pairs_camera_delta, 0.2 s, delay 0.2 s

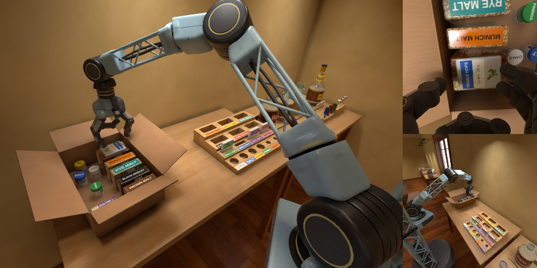R -359 6 884, -4 84 54, -82 28 -51, 78, tips 0 -48 176, 30 54 178, 0 53 178, -30 -25 119. Base. Camera 667, 5 -84 -54

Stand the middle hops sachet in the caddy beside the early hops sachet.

position x=+2 y=+4 z=+2 rotation rx=-1.5 ry=+35.7 rz=+22.6 grip=+1 thumb thumb_x=+0 thumb_y=+0 thumb_z=+0 index index_x=+0 index_y=+0 index_z=+0 middle middle_x=+0 middle_y=+0 middle_z=+0 ring ring_x=+0 ring_y=+0 ring_z=+0 | base forward=+0 left=+0 turn_left=+0.0
